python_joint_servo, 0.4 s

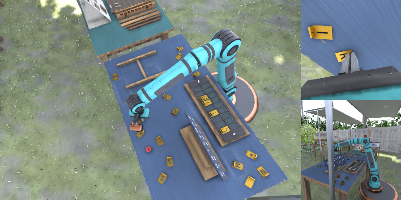R joints 9 12 94 0 73 -53, 764 -106 870, 0 0 -100, -70 72 0, 3. Base. Camera 905 352 1918, -22 -44 -87, -80 60 -10
arm.servo_j([0.149, 0.213, 1.649, -0.004, 1.278, -0.920])
arm.gripper.move(0.003)
base.move(0.000, 0.000, 0.000)

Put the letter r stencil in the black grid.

arm.servo_j([0.141, 0.156, 1.614, -0.003, 1.371, -0.778])
arm.gripper.move(0.000)
